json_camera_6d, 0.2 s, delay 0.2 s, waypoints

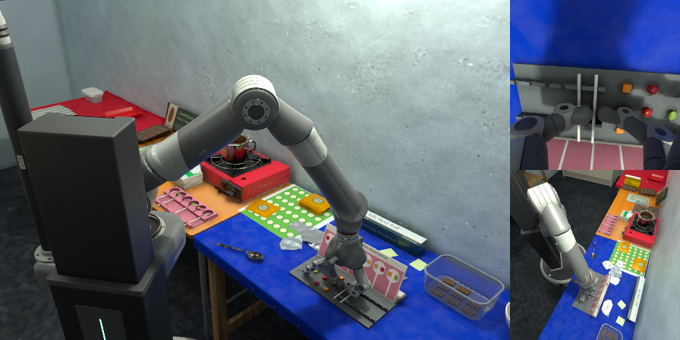R 264 347 1271, 6 91 42, -66 -28 70, 7, tips 0 -16 157, 30 125 157, 0 14 160, -30 125 157. Base. Camera 917, -1 -89 -46
{"arm": {"position": [0.264, 0.347, 1.271], "rotation": [-0.751, 0.313, -0.582, -0.658, -0.280, 0.699], "gripper": 0.007, "thumb": [0.000, -0.016, 0.157], "index": [0.030, 0.125, 0.157], "middle": [0.000, 0.014, 0.160], "ring": [-0.030, 0.125, 0.157]}, "base": [0.000, 0.000, 0.000]}

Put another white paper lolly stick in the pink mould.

{"arm": {"position": [0.264, 0.347, 1.270], "rotation": [-0.749, 0.314, -0.583, -0.660, -0.281, 0.697], "gripper": 0.005, "thumb": [0.000, -0.014, 0.158], "index": [0.030, 0.125, 0.156], "middle": [0.000, 0.012, 0.160], "ring": [-0.030, 0.125, 0.157]}, "base": [0.000, 0.000, -0.001]}
